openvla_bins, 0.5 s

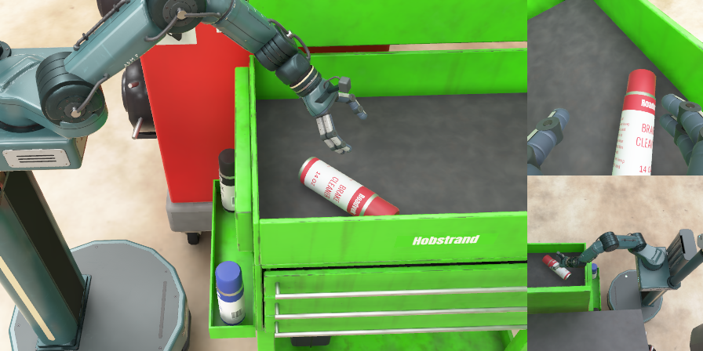R 176 -89 1154, 68 65 33, -47 74 -48, 78, tips 0 -47 122, 10 46 123, -10 46 123. Camera 1856, -1 -64 -77

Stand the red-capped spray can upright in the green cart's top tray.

153 197 144 148 144 161 190 128 128 128 128 128 128 128 128 128
